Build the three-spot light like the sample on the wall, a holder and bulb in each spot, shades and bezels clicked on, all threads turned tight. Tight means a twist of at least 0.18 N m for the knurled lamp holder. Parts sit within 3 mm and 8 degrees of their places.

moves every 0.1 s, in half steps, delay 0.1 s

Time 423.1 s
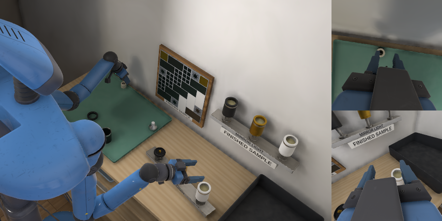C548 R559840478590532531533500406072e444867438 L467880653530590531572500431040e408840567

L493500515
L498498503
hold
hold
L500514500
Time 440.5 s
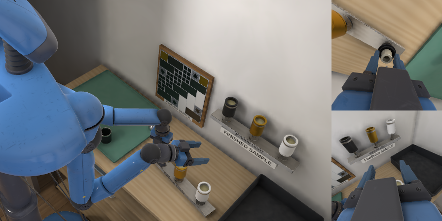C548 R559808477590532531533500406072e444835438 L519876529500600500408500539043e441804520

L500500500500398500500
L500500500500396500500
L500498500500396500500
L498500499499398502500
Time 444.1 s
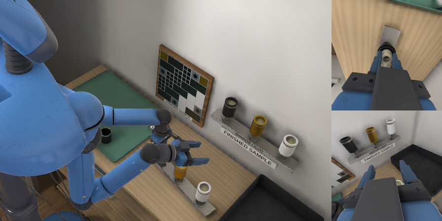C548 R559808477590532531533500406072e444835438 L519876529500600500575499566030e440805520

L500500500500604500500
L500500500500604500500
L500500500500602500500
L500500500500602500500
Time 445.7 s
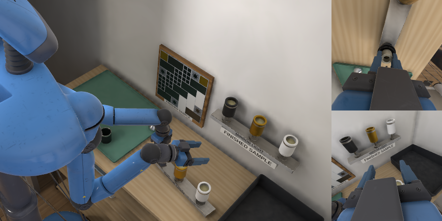C548 R559808477590532531533500406072e444835438 L519876529500600500424500435030e441804520

L500500500500602500500
L500500500500604500500
L499500502500604500500
L499500502500602500500
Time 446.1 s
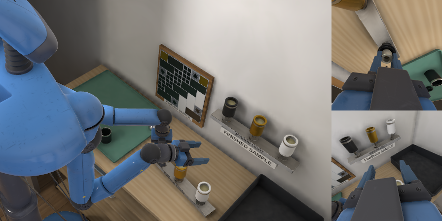C548 R559808477590532531533500406072e444835438 L519876529500600500400500507030e441804520

L500500500500602500500
L500500500500604500500
L500500500500604500500
L500500500500596500513
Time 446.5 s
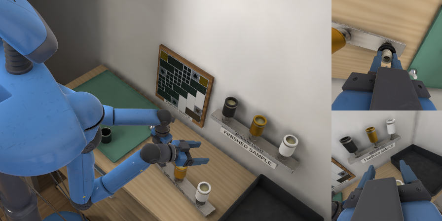C548 R559808477590532531533500406072e444835438 L519876529500600500434499575030e441804520

L500500500500560500500
L500500500500522500500
hold
hold
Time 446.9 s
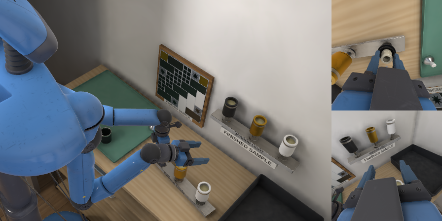C548 R559808477590532531533500406072e444835438 L519876529500600501466499594043e441804520

hold
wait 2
L500500500500456500500
L500500500500412500500
L500500500500398500500
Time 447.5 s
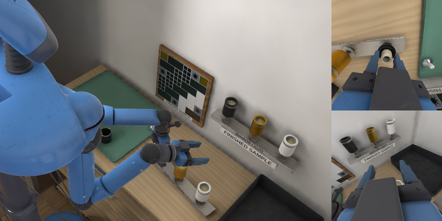C548 R559808477590532531533500406072e444835438 L519876529500600501454499589043e441804520

L498500499500398500500
L498498499500396500500
L500498500500396500500
L500500500500396500500
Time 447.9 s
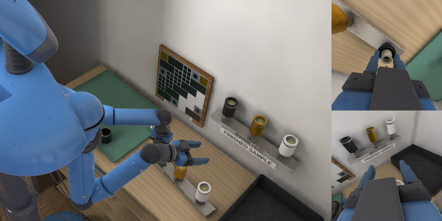C548 R559808477590532531533500406072e444835438 L519876529500600500405500530043e441804520

L500500500500396500500
L500500500500396500500
L500498500500398500500
L500498500500398500500
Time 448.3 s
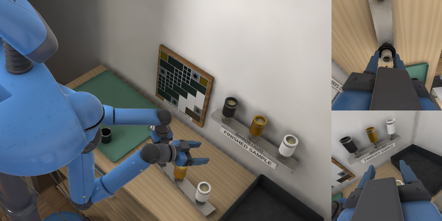C548 R559808477590532531533500406072e444835438 L519876529500600500411500454043e441804520

L498500499500396500500
L498500499500396500500
L500500500500398500500
L500500500500396500500
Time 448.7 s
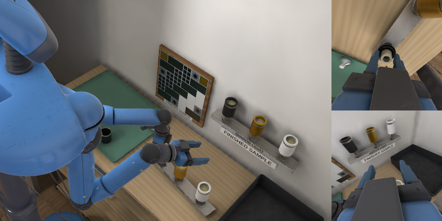C548 R559808477590532531533500406072e444835438 L519876529500600500470500405043e441804520

L500500500500396500500
L500500500500396500500
L500498500500396500500
L500498500500396500500
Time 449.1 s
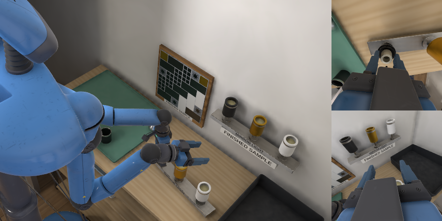C548 R559808477590532531533500406072e444835438 L519876529500600500546500411043e441804520

L497500501500398500500
L499500502500398500500
L500500500500396500500
L500498500500396500500
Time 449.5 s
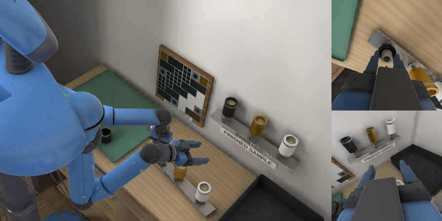C548 R559808477590532531533500406072e444835438 L519876529500600500595500469043e441804520

L498500499500398500500
L500500500500396500500
L500500500500396500500
L500498500500396500500
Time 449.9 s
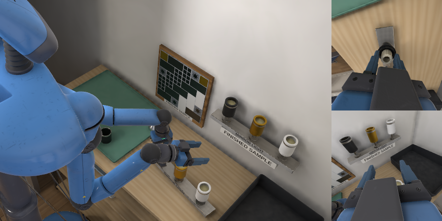C548 R559808477590532531533500406072e444835438 L519876529500600500589500546043e441804520

L500500500500404500500
L500500500500440500500
hold
hold
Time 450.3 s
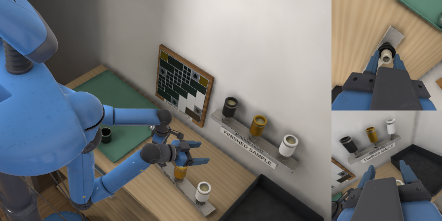C548 R559808477590532531533500406072e444835438 L519876529500600500543500590043e441804520

L498498499500500500475
hold
L500500500
hold
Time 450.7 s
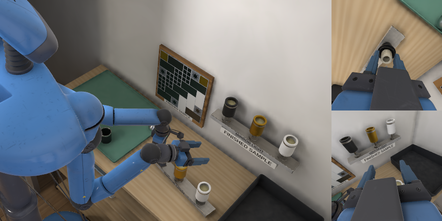C548 R559808477590532531533500406072e444835438 L519876529500600500542500591043e441804520

hold
hold
L500500500500508500500
L500500500501544498500
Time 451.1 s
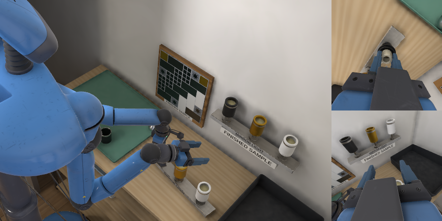C548 R559808477590532531533500406072e444835438 L519876529500600500542500591030e441804520

L500500500501582498500
L500500500500600500500
L500500500500604500500
L500500500500604500500
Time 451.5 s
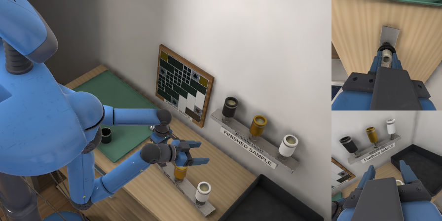C548 R559808478590532531533500406072e444835438 L519876529500600500581500558030e441804520

L500500500500602500500
L500500500501602498500
L500500500501604498500
L500500500500604500500
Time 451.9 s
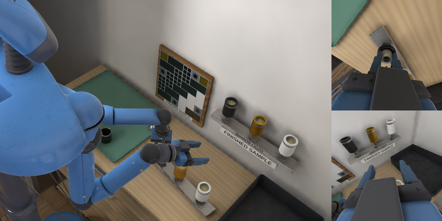C548 R559808477590532531533500406072e444835438 L519876529500600500599500484030e441804520

L498500499500604500500
L498500499501604498500
L498500499500604500500
L498500499500604500500
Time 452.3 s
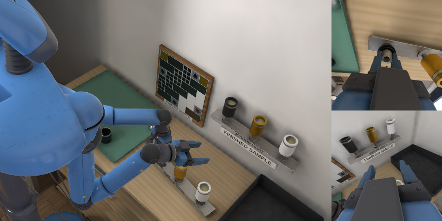C548 R559808477590532531533500406072e444835438 L519876529500600500558500419030e441804520

L498500499500604500500
L498500499500604500500
L498500499500604500500
L498500499500602500500
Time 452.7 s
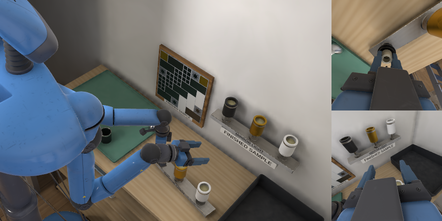C548 R559808478590532531533500406072e444835438 L519876529500600500483500401030e441804520

L498500499499602502500
L498500499499604502500
L500500500500604500500
L499500502500604500500
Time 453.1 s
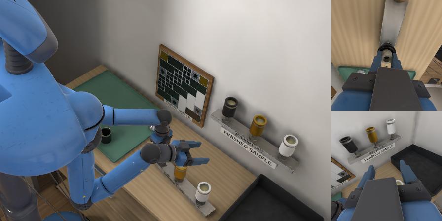C548 R559808477590532531533500406072e444835438 L519876529500600500419500442029e441804520

L499500502500604500500
L499500502500604500500
L500500500500604500500
L500500500500604500500
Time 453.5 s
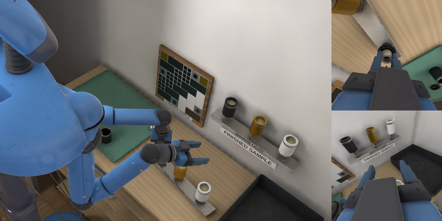C548 R559808477590532531533500406072e444835438 L519876529500600500401500517029e441804520

L500500500500604500500
L500500500500602500500
L500500500500596500514
L500500500500560500500
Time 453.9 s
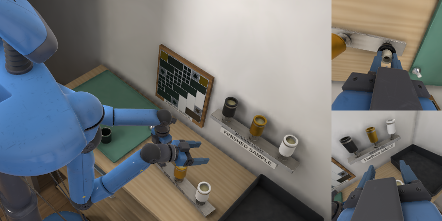C548 R559808477590532531533500406072e444835438 L519876529500600500442500581029e441804520

L500500500500522500500
hold
hold
hold
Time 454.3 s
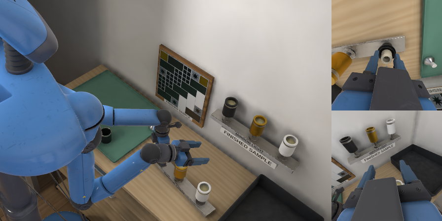C548 R559808477590532531533500406072e444835438 L519876529500600500466500594043e441804520

L500500500500456500500
L500500500500412500500
L500498500500398500500
L500498500500398500500
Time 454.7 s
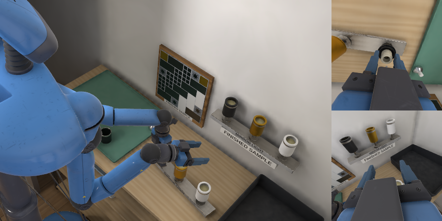C548 R559808477590532531533500406072e444835438 L519876529500600500430500572043e441804520

L498500499500396500500
L498500499500396500500
L500500500500396500500
L500500500500396500500
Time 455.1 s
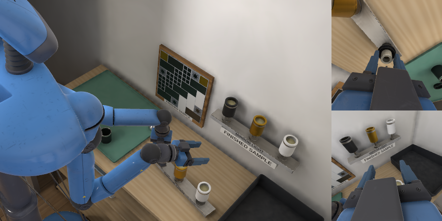C548 R559808477590532531533500406072e444835438 L519876529500600500400500502043e441804520

L500500500500396500500
L500500500500396500500
L500498500500398500500
L500498500500398500500
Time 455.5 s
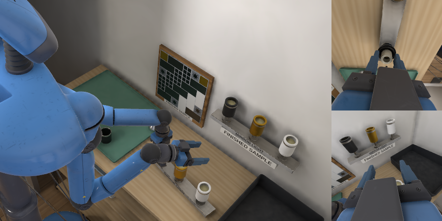C548 R559808477590532531533500406072e444835438 L519876529500600500428500430043e441804520

L498500499500396500500
L498500499500396500500
L500500500498396499500
L500498500498396499500
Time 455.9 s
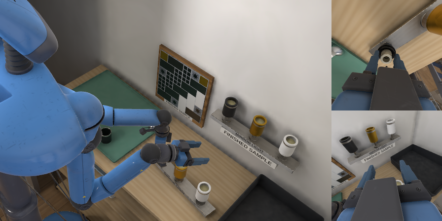C548 R559808477590532531533500406072e444835438 L519876529500600500498500400043e441804520

L499500502500396500500
L500500500500398500500
L500498500500398500500
L500498500500396500500
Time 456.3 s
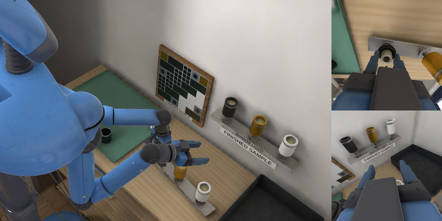C548 R559808477590532531533500406072e444835438 L519876529501600500570500428043e440805520

L500500500500396500500
L500500500500396500500
L500500500500398500500
L500500500500398500500
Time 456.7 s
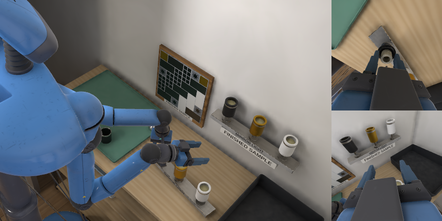C548 R559808477590532531533500406072e444835438 L519876529500600500600500498043e441804520

L498498499500396500500
L498498499500396500500
L500500500500396500500
L500500500500404500500
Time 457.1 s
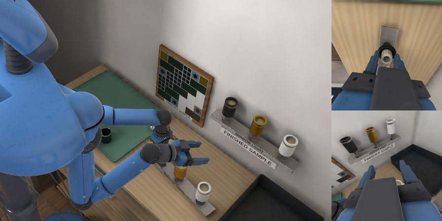C548 R559808477590532531533500406072e444835438 L519876529500600500572500569043e441804520

L499500502500440500500
hold
L500500500500496500500
L500498500500500500475
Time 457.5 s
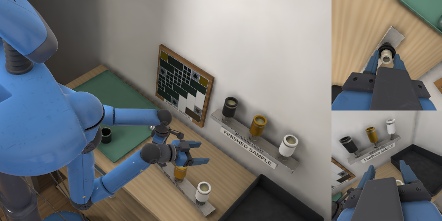C548 R559808477590532531533500406072e444835438 L519876529500600500542500591043e441804520

hold
L498500499
hold
hold
